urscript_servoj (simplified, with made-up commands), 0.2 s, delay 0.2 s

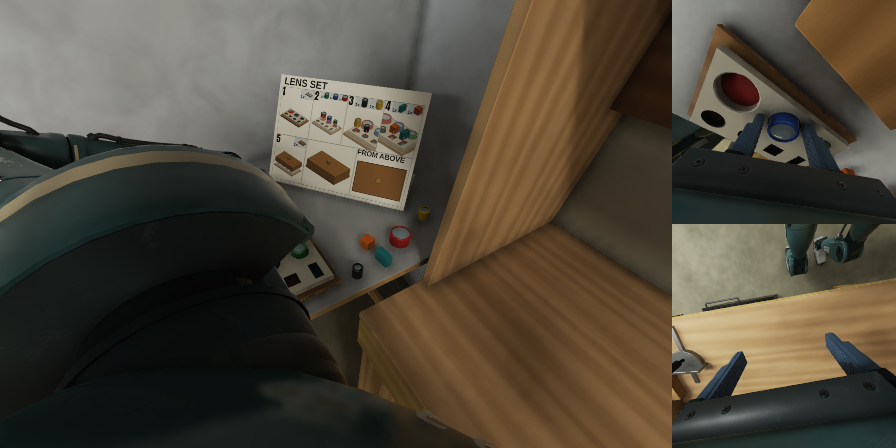R joints 126 70 -114 138 -74 89 -115, 297 -251 1071, 0 -1 -100, 0 100 -1, 110. L joints 84 126 -112 115 100 -62 -84, 168 497 891, 10 -27 -96, 92 40 -1, 54. Torso joints 440. Base. Head 57 43. Camera 74 70 1373, 39 62 -68, 84 -54 0
right: servoj([2.2050, 1.2183, -1.9889, 2.4081, -1.2973, 1.5481, -2.0004])
right: rq_move(0)
left: servoj([1.4650, 2.1917, -1.9609, 2.0099, 1.7475, -1.0765, -1.4721])
left: rq_move(130)
set_torso([0.440])
set_base([0.000, 0.000, 0.0000])
set_head([1.0003, 0.7504])

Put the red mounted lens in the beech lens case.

left: servoj([1.4466, 2.2205, -1.8728, 2.0401, 1.7743, -1.1409, -1.4592])
set_base([0.000, 0.000, 0.0001])
set_head([0.9992, 0.7502])
